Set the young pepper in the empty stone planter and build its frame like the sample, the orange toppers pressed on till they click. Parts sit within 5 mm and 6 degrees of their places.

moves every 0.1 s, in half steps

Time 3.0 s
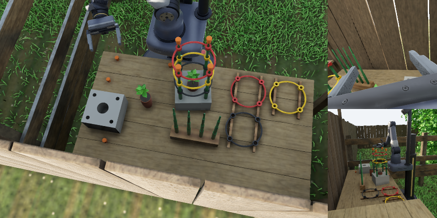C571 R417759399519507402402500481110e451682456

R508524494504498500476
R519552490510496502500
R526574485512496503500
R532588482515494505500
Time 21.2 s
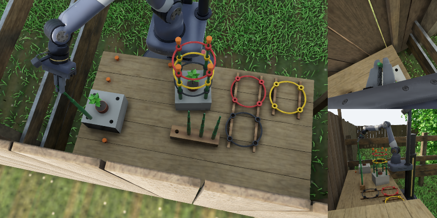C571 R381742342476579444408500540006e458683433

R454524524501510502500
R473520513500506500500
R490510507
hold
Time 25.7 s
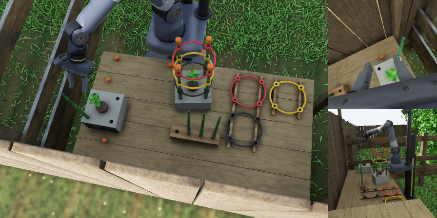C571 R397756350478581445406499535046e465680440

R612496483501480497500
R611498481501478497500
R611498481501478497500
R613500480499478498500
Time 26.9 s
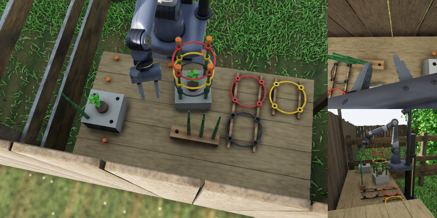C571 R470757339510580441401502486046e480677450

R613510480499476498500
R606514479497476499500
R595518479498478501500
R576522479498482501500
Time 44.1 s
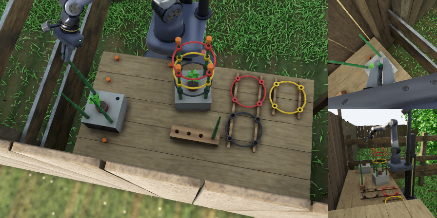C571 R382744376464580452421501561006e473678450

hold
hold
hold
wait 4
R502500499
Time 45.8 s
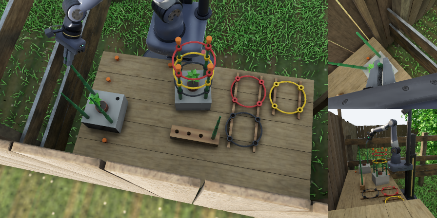C571 R383751375463580452421500562006e471678449

R501556502
R501558502
R500550500
R500538500
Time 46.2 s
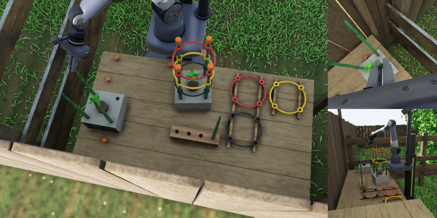C571 R382763375462579452421500562006e468679446

R501520502
hold
hold
hold
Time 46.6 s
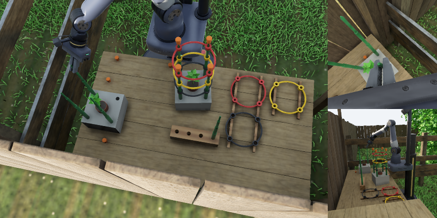C571 R382765375462579452421500562006e467679446

R500502500501500497540
hold
hold
hold
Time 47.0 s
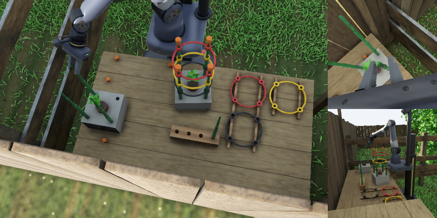C571 R382765375463580452421500562030e466679446

hold
hold
hold
hold
R507488506
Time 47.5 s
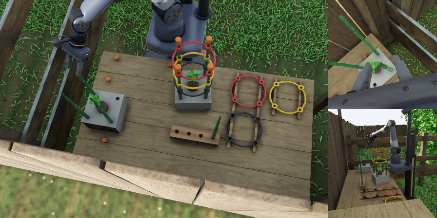C571 R382765375463580452421501562046e466679446

R517468519499498503500
R539456525501494502500
R568460517503488501500
R591472499504480500500
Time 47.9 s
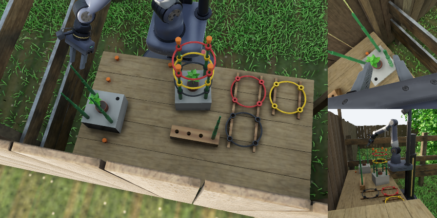C571 R391758379464580451419499558046e476677452

R603482481504476498500
R603490465501474497500
R600494458501472497500
R601498455500472496500
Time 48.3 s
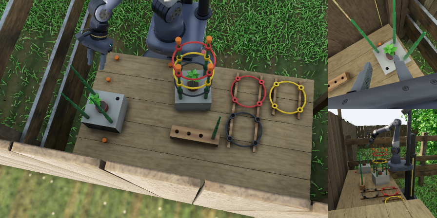C571 R413755373475581447409499542046e485677459

R603498452498472496500
R601500451498472496500
R599500452498472494500
R601502451498472494500
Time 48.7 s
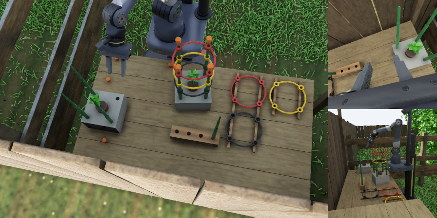C571 R432755364486581443403501525046e487678463

R602502453498472496500
R602502455498472496500
R602502455498472494500
R602502455498472494500
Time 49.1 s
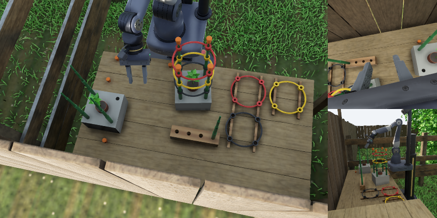C571 R457755354502581441400504502046e484677463

R603502457498472496500
R603502457498472496500
R602504459498474496500
R602504459499474498500
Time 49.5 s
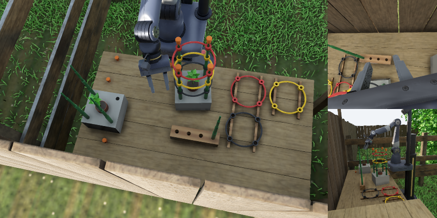C571 R479756345515580442402506483046e482677457

R605504460497474499500
R603504461497474499500
R603506461497474499500
R602508459497476499500
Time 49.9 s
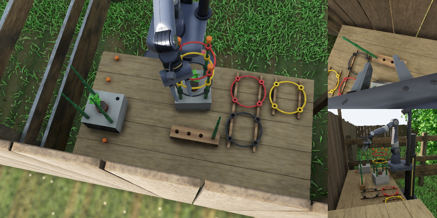C571 R499757338524580444406505467046e482677448

R603510461496476502500
R597514461496476502500
R584518462496478502500
R568522467497484503500
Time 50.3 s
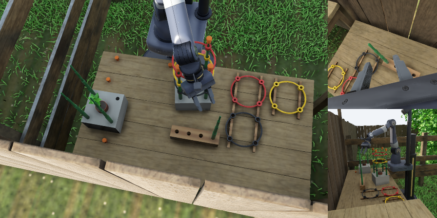C571 R520759330532579448413503451046e486679436

R549524473497488503500
R530518483496492502500
R510508493
hold
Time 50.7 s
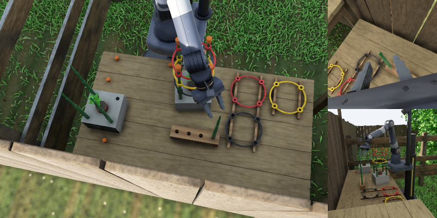C571 R530764325535579449417500444046e488681429

hold
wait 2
R496498502
hold
hold
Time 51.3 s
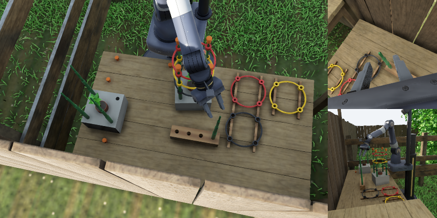C571 R530764325535579449417500444046e488681429

hold
R508518488
R518538475
R521544472
R515532479500500500500
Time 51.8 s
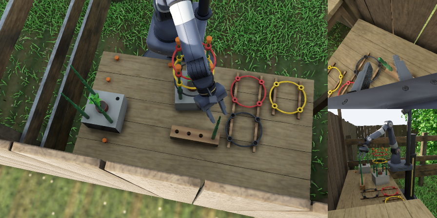C571 R533770321535579449417500444046e491684423

R505516491
R499504498
hold
hold
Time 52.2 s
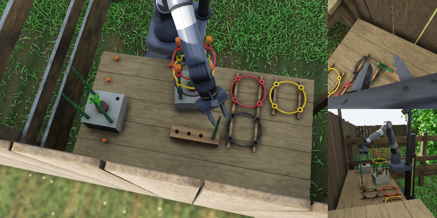C571 R534773320535579449417500444046e491685421

R499498503500500500460
R499498503500500500460
R498498501500500500460
R498498501500500500466
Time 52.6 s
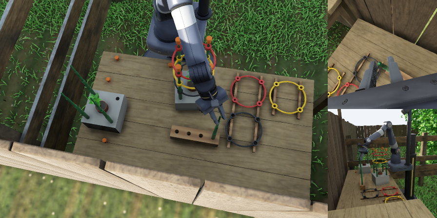C571 R534773320535579449417500444020e491685421

hold
hold
hold
hold
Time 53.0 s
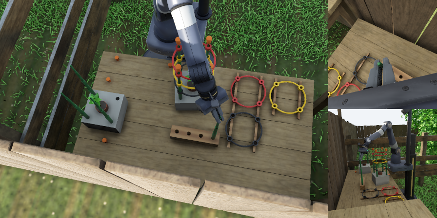C571 R534773320535579449417500444006e492685421

R498494501
R498472501
R499444503
R499422503
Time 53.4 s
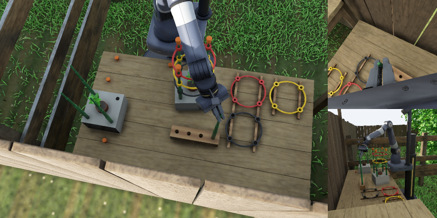C571 R534765320534579449417500444006e491684423

R494412502
R470416511499504498500
R442426522499508498500
R416444531500512500500
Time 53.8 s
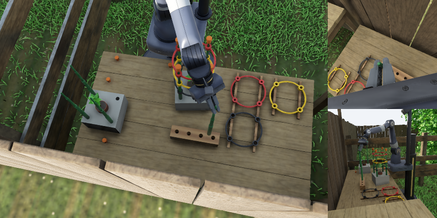C571 R525748322533579448415501447006e487681432

R404466534500514500500
R398476536500514500500
R394482538500516500500
R397484539498516501500
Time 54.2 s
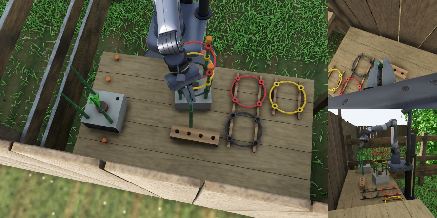C571 R503743330527579445410501457006e482678444

R397486539498516501500
R393488541501518502500
R393490541503518501500
R396492542500518500500
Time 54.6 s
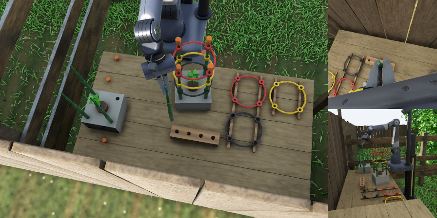C571 R481741338520579442405501469006e481677454

R397492543500520500500
R399492543501520502500
R397492543501520502500
R395494544500522500500
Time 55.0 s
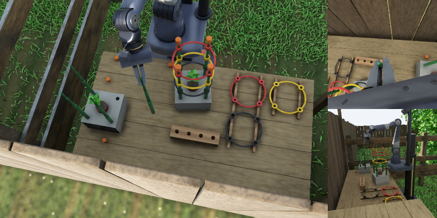C571 R458739348511579439401501483006e483677460

R396494546500522500500
R397496548501522502500
R396498548501522502500
R399502549500522500500
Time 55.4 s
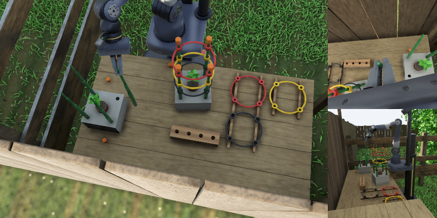C571 R436738358501579438400500499006e485677461

R399504549500524500500
R406510546500522500500
R416518542501520502500
R438526533501516502500
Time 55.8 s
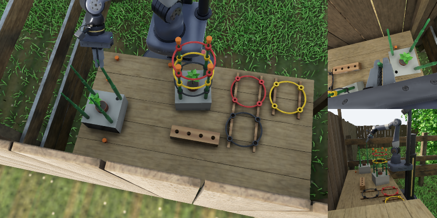C571 R417741367492579439401500514006e485677458

R459526522500510500500
R481518510
hold
R500500500501502502500
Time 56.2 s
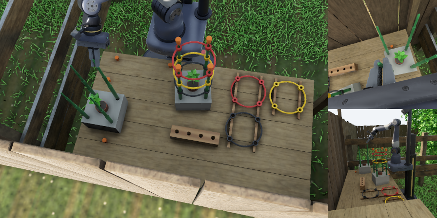C571 R413745369490579439401501517006e483677457

hold
R500498500500500500500
hold
R500500500
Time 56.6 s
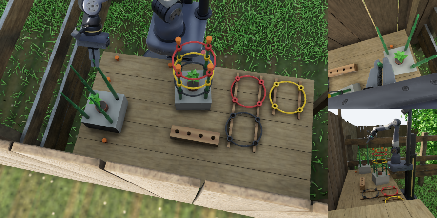C571 R413744369489579439402500518006e483677457

R502506499
R503512497
R503516497
R500520500
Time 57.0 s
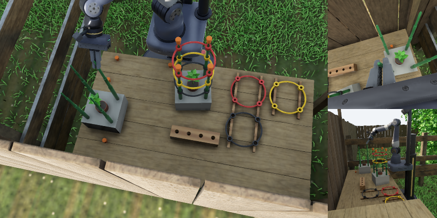C571 R414747369489579439402500518006e483677457

R501534502
R500548500
R500558500
R500562500
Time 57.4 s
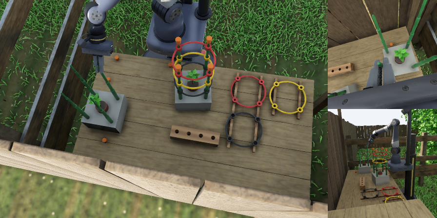C571 R414758369489579439402500518006e480677455

R501550502
R501538502
R501518502
R500506500501500497500
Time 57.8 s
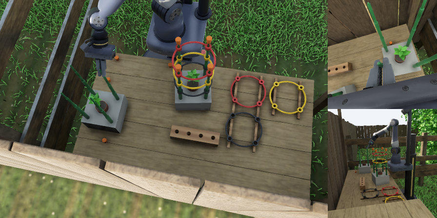C571 R414765369489579439402500518006e477677452

hold
hold
R501502502502500499520
hold
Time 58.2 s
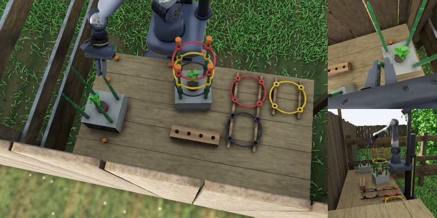C571 R414765369489579440402500518016e477677452

R500500500
hold
R501496502
R504478516501498502500
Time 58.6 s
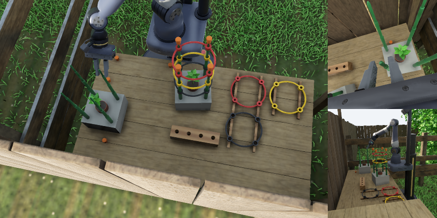C571 R414764369489579440402500517026e477677452

R510460528501492508500
R530462531507478521500
R550476520515464535500
R561488500519456540500
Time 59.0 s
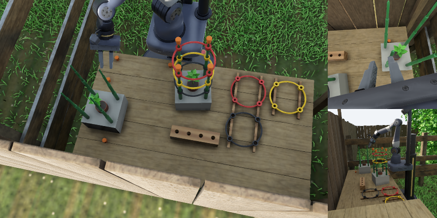C571 R422757374485581443402480497026e487677460

R565498484516454539500
R565506468516450537500
R567508459515448535500
R566510451514450533500
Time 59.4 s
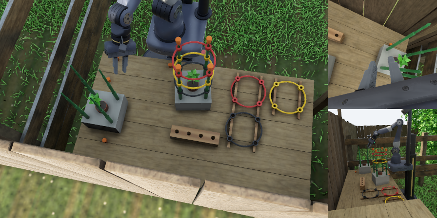C571 R436759367483583447419457460026e488678465

R567514448512448534500
R564516447512448534500
R565518444514448533500
R569520443516448532500
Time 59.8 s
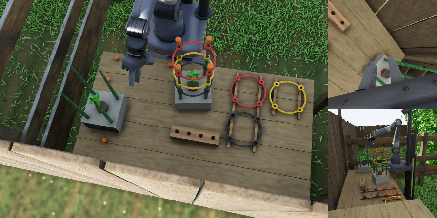C571 R451762355482584448454446430026e483677461

R568520445516450532500
R571522446517448534500
R571524448518450532500
R574526449518450533500
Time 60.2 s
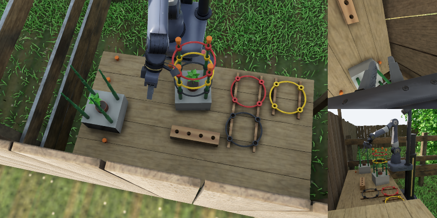C571 R467767344479585452497450413026e481677449

R575528451520450533500
R577530457521450535500
R578530463523452534500
R583532470523454534500
